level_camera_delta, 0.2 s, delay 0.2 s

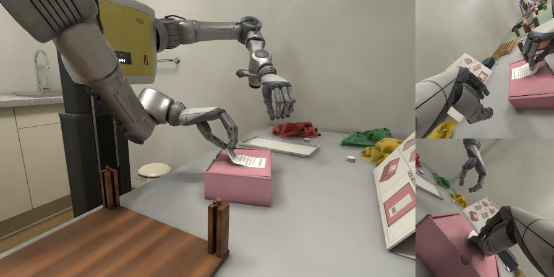R 58 170 608, 57 79 -20, 82 -58 4, 0, tips 18 45 134, 25 58 135, 7 55 135, -11 51 130. L 219 108 756, 7 97 -24, -27 25 93, 29, tips 15 -28 134, 24 -73 135, 6 -73 135, -11 -75 132. Base. Camera 1037, 0 24 97, 100 -1 0

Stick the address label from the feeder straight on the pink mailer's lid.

R497500496500495500500t500509497i498493497m500499499r500501500 L500500500t499500500i500500500m500500500r500500500 B500500500
